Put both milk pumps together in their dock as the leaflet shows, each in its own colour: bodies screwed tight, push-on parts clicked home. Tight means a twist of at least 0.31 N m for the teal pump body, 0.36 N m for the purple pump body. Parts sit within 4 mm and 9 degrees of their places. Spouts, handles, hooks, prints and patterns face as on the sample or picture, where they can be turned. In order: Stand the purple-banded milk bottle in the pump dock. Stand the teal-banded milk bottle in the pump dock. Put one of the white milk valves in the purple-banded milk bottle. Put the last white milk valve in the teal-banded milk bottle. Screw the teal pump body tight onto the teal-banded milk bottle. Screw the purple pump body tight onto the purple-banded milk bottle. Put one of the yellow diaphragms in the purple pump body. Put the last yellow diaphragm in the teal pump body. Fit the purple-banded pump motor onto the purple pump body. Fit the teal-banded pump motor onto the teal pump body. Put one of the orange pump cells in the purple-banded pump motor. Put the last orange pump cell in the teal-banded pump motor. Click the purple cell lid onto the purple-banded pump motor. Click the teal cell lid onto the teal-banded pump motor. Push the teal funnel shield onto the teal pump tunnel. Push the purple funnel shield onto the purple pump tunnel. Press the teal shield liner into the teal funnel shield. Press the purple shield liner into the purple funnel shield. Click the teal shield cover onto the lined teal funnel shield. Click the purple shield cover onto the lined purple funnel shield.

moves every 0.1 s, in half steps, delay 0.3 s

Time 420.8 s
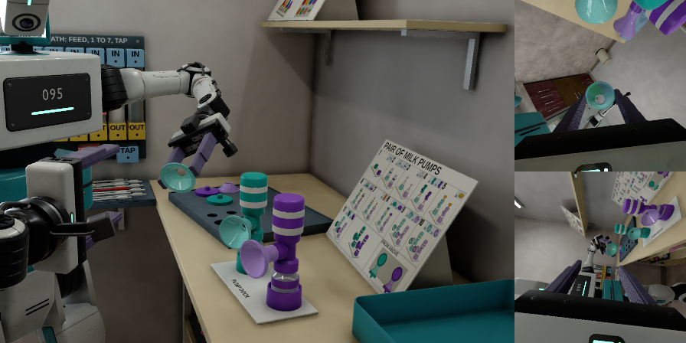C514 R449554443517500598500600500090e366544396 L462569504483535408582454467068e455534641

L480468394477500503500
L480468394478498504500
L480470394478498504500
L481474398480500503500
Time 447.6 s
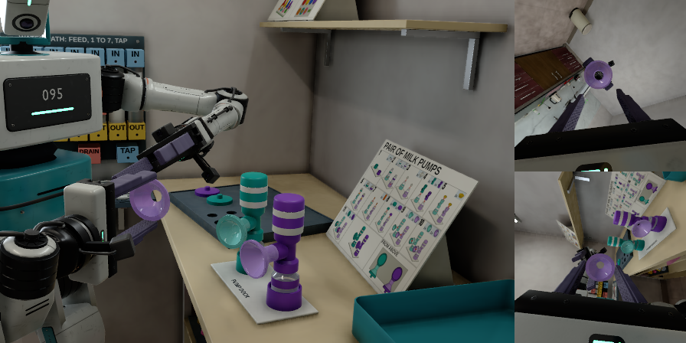C514 R462567458535499594500600501069e365551396 L455555464476505403580445477078e481548604

R569578543500532500500 L532510521516524475500
R568576541500532500500 L530510519515524473500
R568572541500530500500 L532510518515522473500
R557556537500524500500 L533510520517522474500
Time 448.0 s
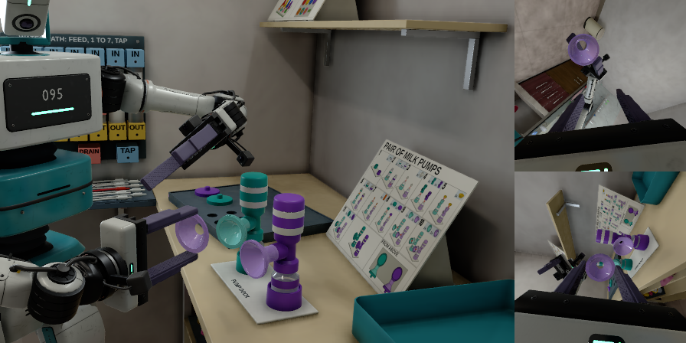C514 R477584468556499583501600500069e369560400 L463557471463522410564435459078e480550606

R543534529498516501500 L534510521517522474500
R528516519498508501500 L536512520516522475500
L536512520516522475500
L534510521516522475500
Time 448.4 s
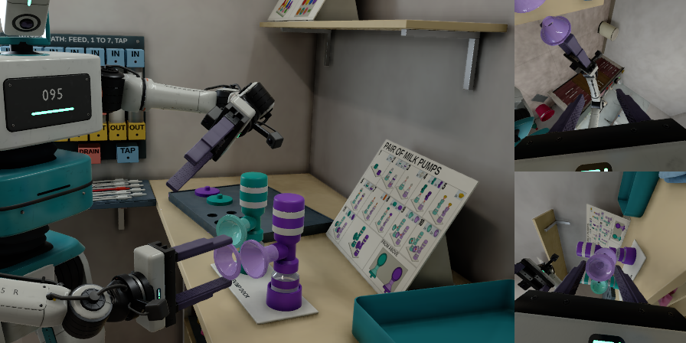C514 R491598477572499570501600501069e375575409 L470559475454540421541430441078e483545601

L536510520516522475500
L536510520516522475500
L539510520516522475500e505464461
L539510520516522472500
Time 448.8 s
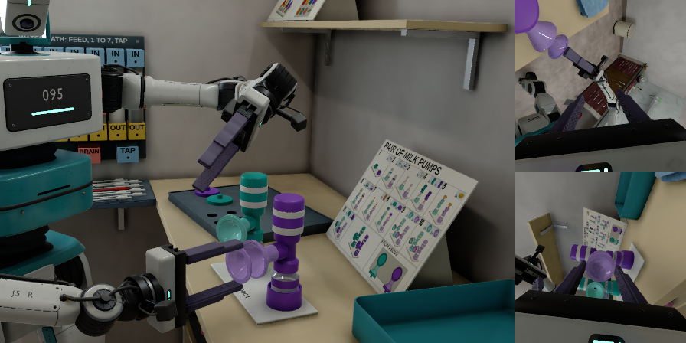C514 R495601479574500567500600500069e377578411 L478561480451558435516432428078e485539593

L540508522516522472500
L540508522516522475500
L540508522516520475500
L540508522515520473500
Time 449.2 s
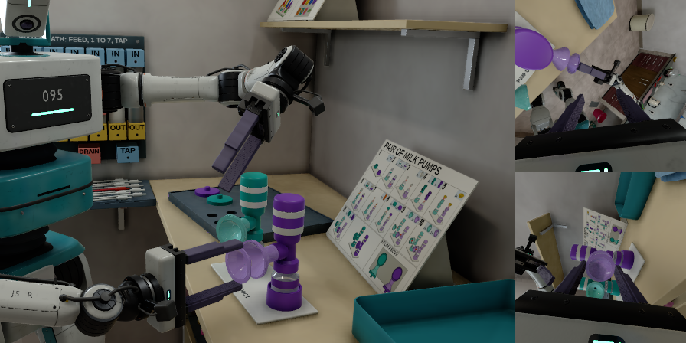C514 R495601479574500567500600500069e377578411 L487564485454574451490441420078e487532584

L540506522515522473500
L542506521516522475500
L542508521516522475500
L543508522516522472500
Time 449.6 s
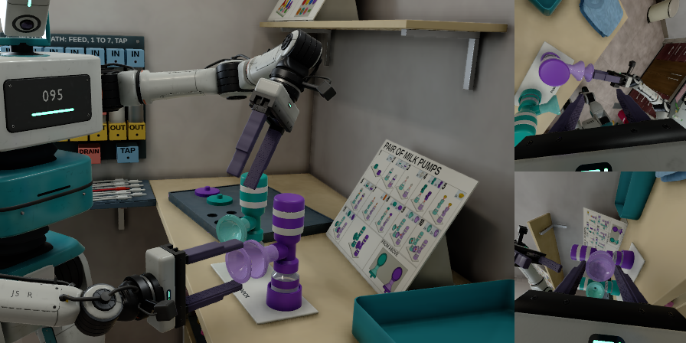C514 R495600479574500567500600500069e377578411 L496565489463587467466454418078e486526576

L544506521516522472500
L543504519516522475500e493476478
L543508519516522475500e493478485
L540512519514520476500
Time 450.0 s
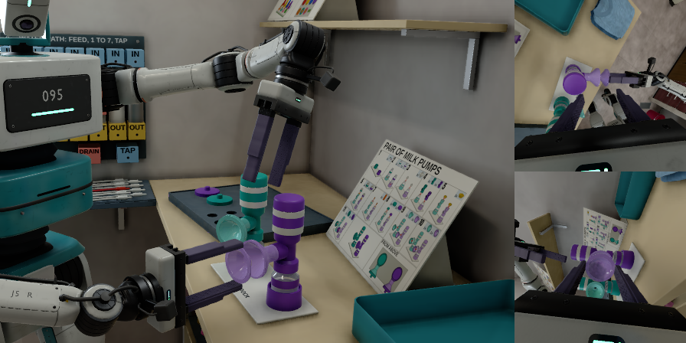C514 R495601479574500567500600500069e377578411 L505567494477596483445473421078e485522569

L532518515511516481500
L523516510507510487500
L508510504
L500502500
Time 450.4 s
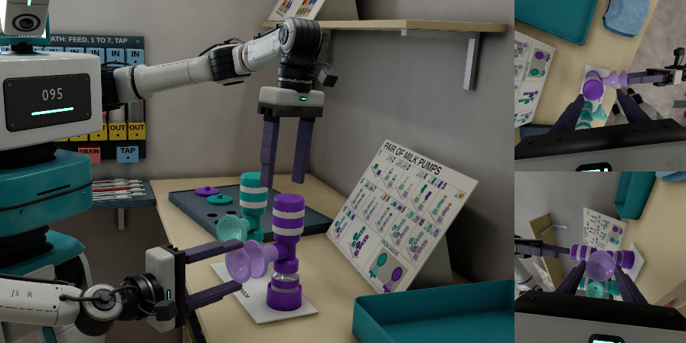C514 R495600479574500567500600500069e377578411 L514569499494600497429494430078e484518566

L500500500
hold
L500508500
L500522500
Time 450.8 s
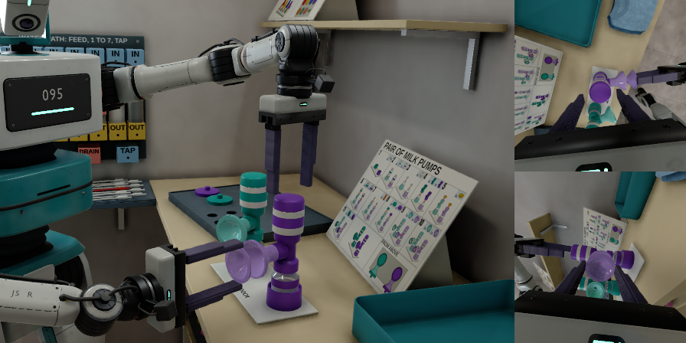C514 R495600479574500567500600500069e377578411 L517571500500600500426500433078e484518566

L500538500
L500552500
L500558500
L500558500
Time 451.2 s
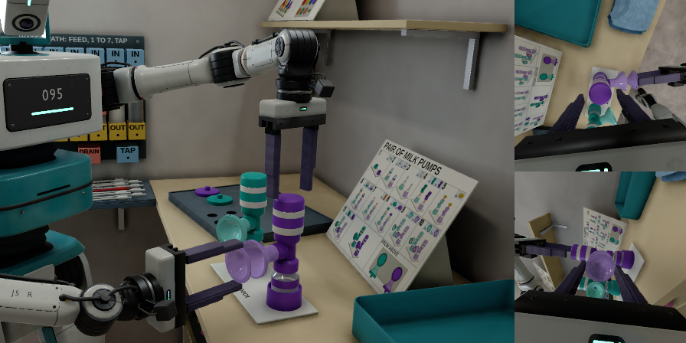C514 R495600479574500567500600500069e377578411 L517574500500600500426500433078e484519566

L500550500
L500540500
L500524500
L500510500
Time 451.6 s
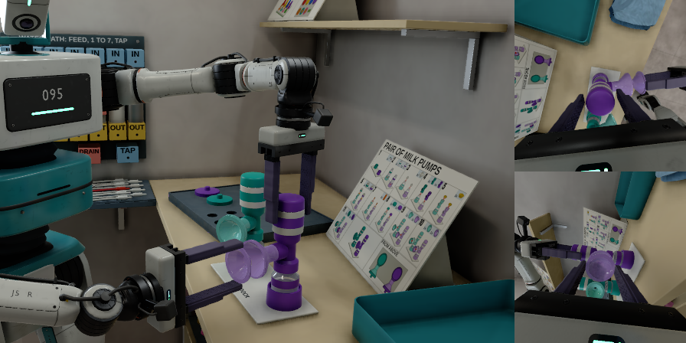C514 R495600479574500567500600500069e377578411 L517586500500600500426500433078e486525567

L500502500e500496500
Le498490501
L500498500500500500468
hold
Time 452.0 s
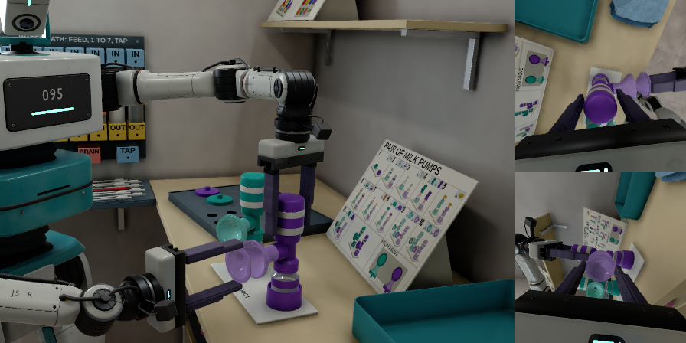C514 R495600479574500567500600500069e377578411 L517591500500600500426500433078e486528568

hold
hold
hold
hold
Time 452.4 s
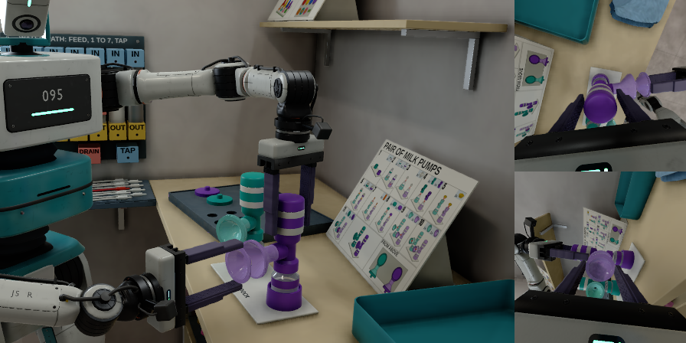C514 R495601479574500567500600500069e377578411 L517591500500600500426500433072e486527568

L500504500
L500510500
L500516500
L500522500
R503502500 L500524500
hold
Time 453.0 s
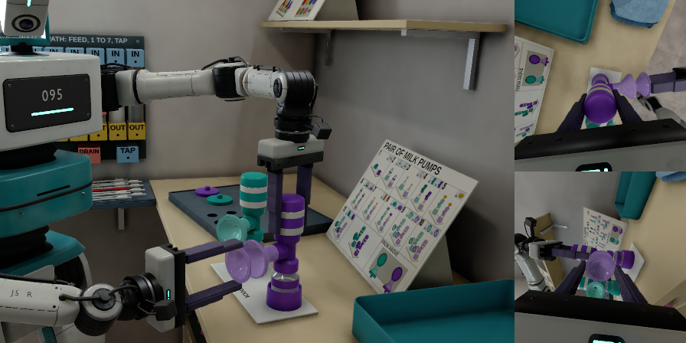C514 R495600479574500567500600500069e377578411 L517591500500600500426500433060e486527568

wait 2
R509502505
R518502514
R524502517
R524502517
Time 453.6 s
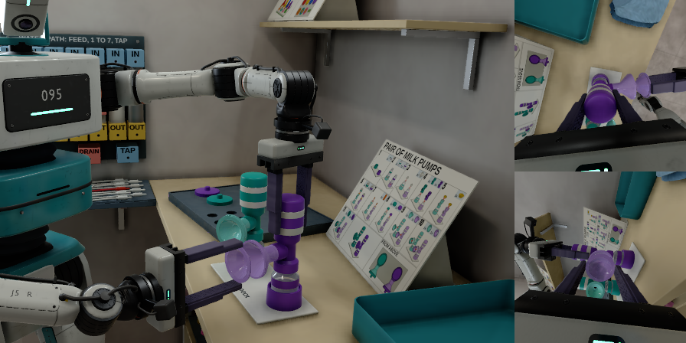C514 R495600479574500567501600500069e377578411 L517591500500600500426500433060e486527568

R524502517
R524502517 L498524497497500502500
R521502517 L491524492495500507500
R521500517 L483524485492502509500
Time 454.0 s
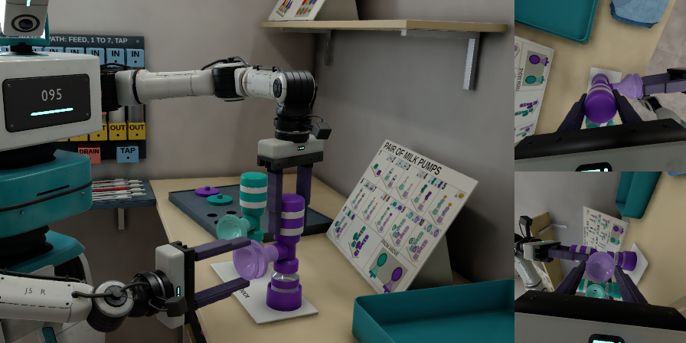C514 R499600483574499567501600500069e381579414 L517591500500600500426500433060e486527568

R519500518 L482524484490502510500
R518500516 L482524484492504509500
R510500510 L490524490497504505500
R502500503 L498524497500504500500
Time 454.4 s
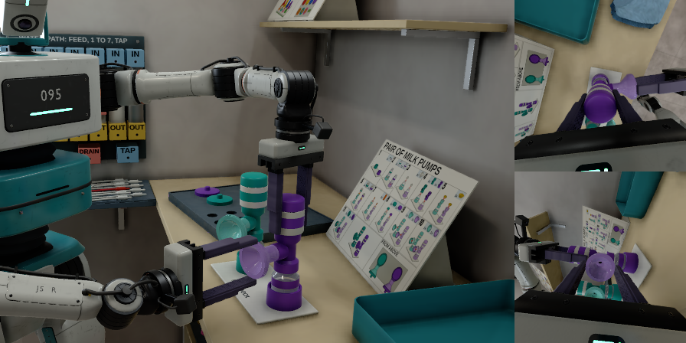C514 R501601485574500567501600500069e384579415 L517591500500600500427500432060e486528568

R500500503 L500524500
L501524502500502500500
hold
hold
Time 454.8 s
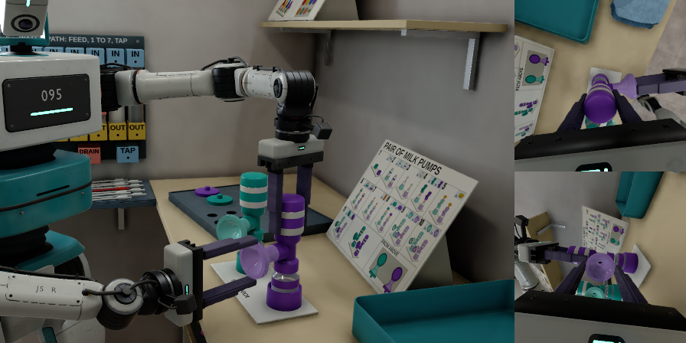C514 R501601484574500567500600500069e384579415 L517591500500600500426500433060e486528568

L500512500
R501500502500498500514 L500502500500500500518
L500500500
R501500502
hold
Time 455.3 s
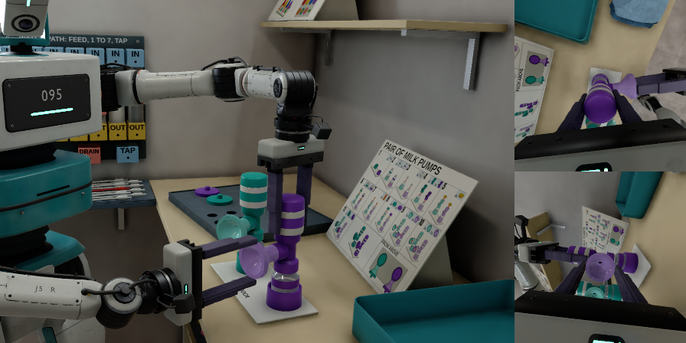C514 R501601485574500567500600500069e383580415 L517591500500600500426500433060e486528568

hold
hold
R498502497 L500498500
R487502487 L500484500
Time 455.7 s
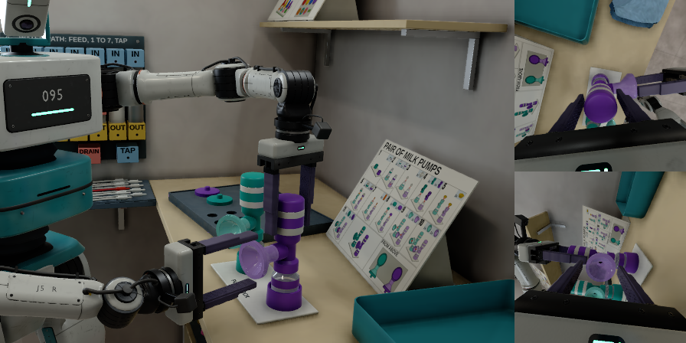C514 R501600485574500567501600500083e384579415 L517591500500600500426500433078e486528568

R473498475 L500468500
R462480471 L500446500
R462460477 L500430500
R473438511 L501416504
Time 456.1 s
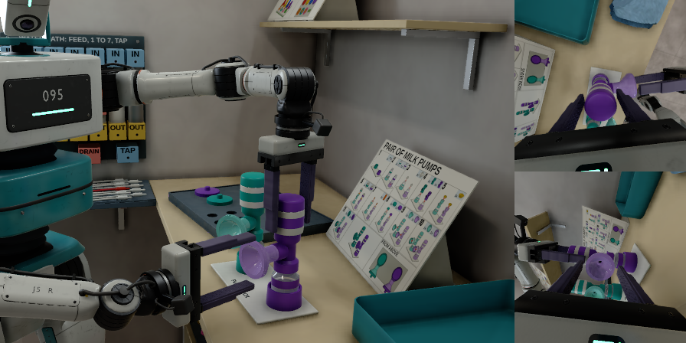C514 R499601483574500567500600500083e382579414 L517588500500600500426500433078e486527568

R485426545 L501414512e491454495
R490424561 L502422522
R489426564 L503436530
R491424566 L505456529
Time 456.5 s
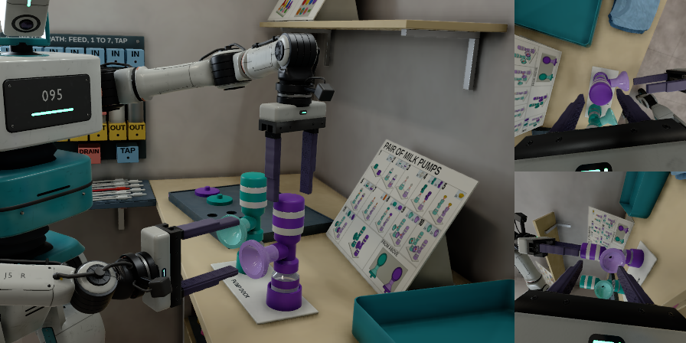C514 R492590483574500567500600500083e375575408 L517572500500600500426500433078e485521567

R491424566 L503474523
R489426567 L503490513
R489426567 L501498504
R489424564
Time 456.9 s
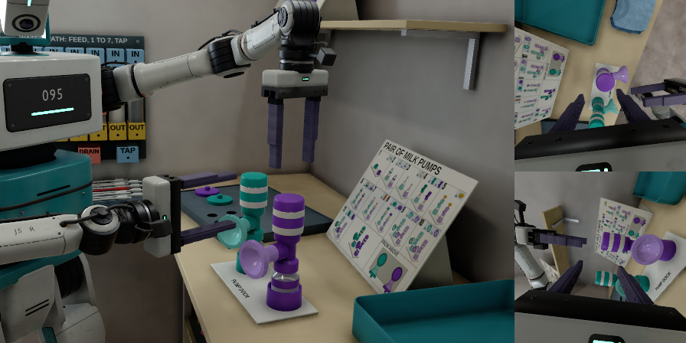C514 R490573497574500567500600500083e379570407 L518560506500600499426500433078e483514569

R489424564e545482518
R490430561e546484523
R490438556e546478523
R494450541e535478516
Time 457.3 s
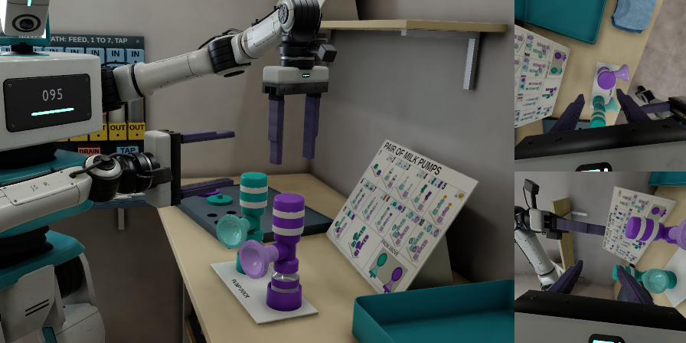C514 R488556511574500567500600500083e388563408 L518559507500600500426500433078e483513571

R495466527e524488514
R497484512e512496509
Re503496500
hold
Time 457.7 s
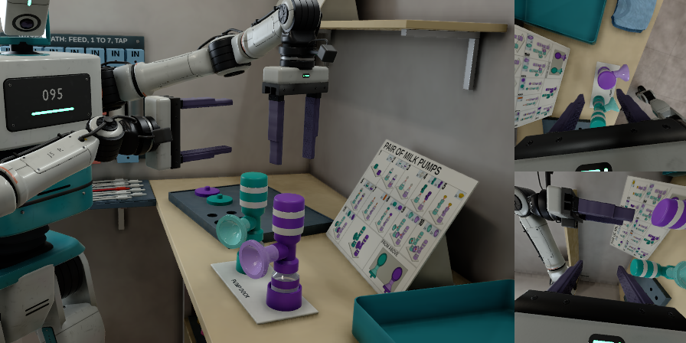C514 R486544522574500567500600500083e398559413 L518559507500600500426500433078e483513570

hold
hold
B501500505
B501500513
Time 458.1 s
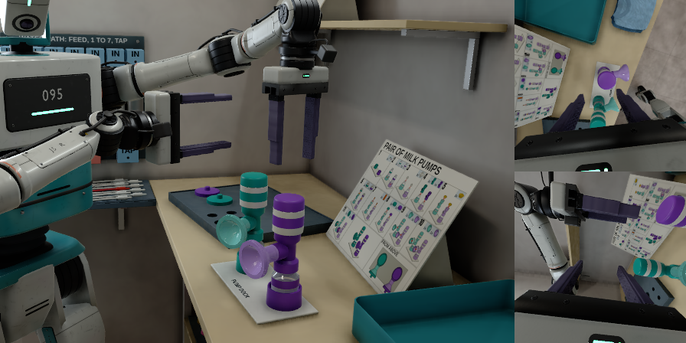C514 R486543523574500567500600500083e399558414 L518559507500600500426500433078e483513570

B501500523
R501500504 L500500503 B502500532
L500500503 B503500541
B503500549
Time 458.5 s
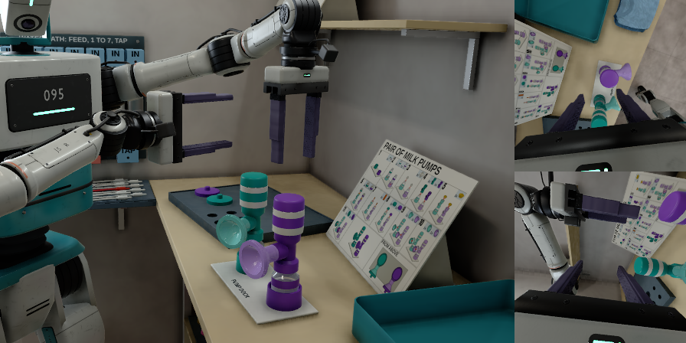C514 R487543526572500569500600500083e401558414 L519559511500600500428500431078e483513572

L501500502 B504500556
L500500503 B504500562
B505501568
B505501572
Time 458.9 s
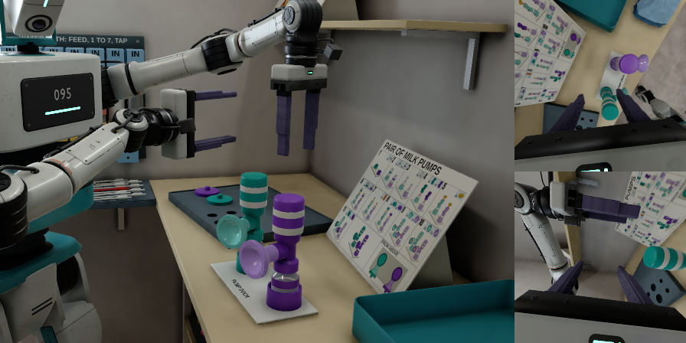C514 R487543541562500578500600500083e416558419 L521559531500600500437500422078e478513585

R500500503 L500500503 B505500576
B505500578
B505500580
B505501580
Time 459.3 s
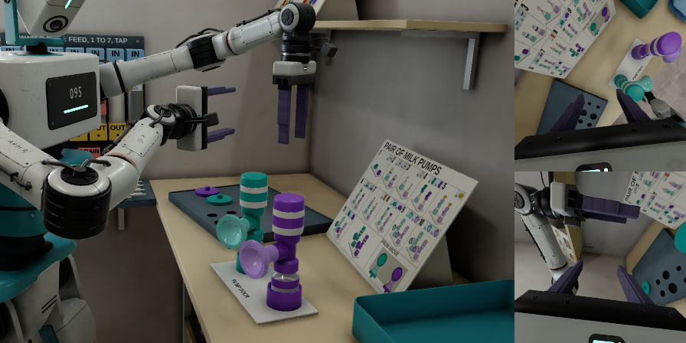C514 R484543566544500590500600500083e440558430 L520559563500600500455500410078e466513606

B505501579
B505500576
B505500573
B505500569
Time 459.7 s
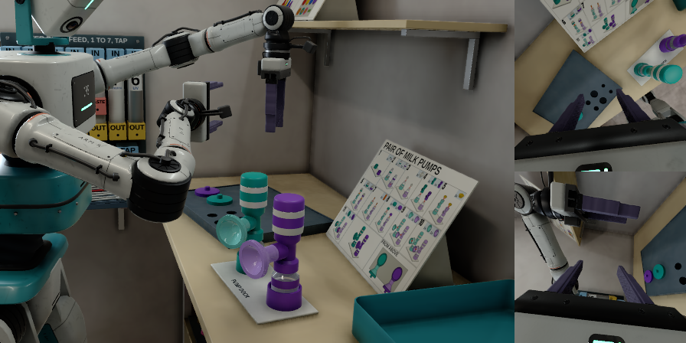C514 R474543592521500598500600500083e465558450 L509559598500600500479500402078e447513627

B505500564
B504500557
L502500499 B503500550
R500500497 B503500542
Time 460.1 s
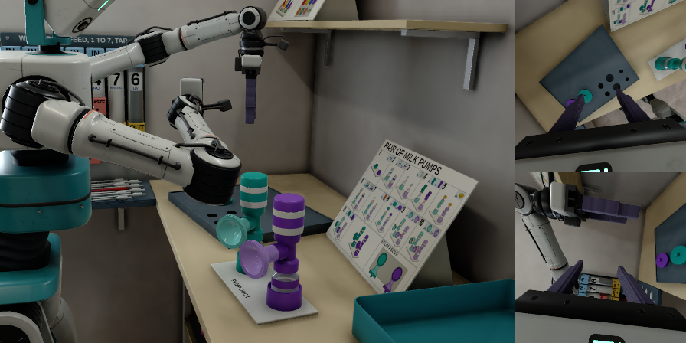C514 R460543612499500600500600500083e483558472 L493559626500600500501500400078e425513641

B502500534
L502500499 B502500525
R502500499 B501500516
R503500498 L502500496 B500500507
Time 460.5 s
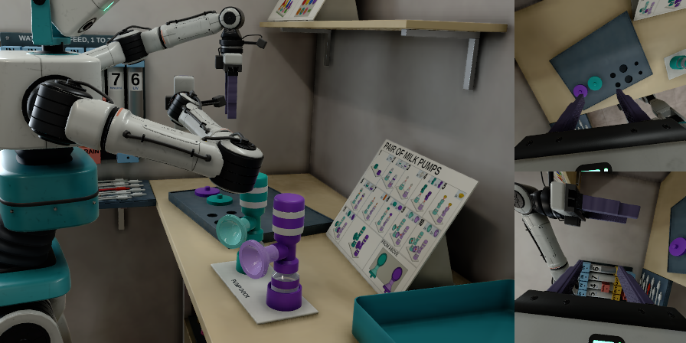C514 R449543624484500599500600500083e492558490 L479559642500600500515500401078e409513647

hold
hold
hold
hold
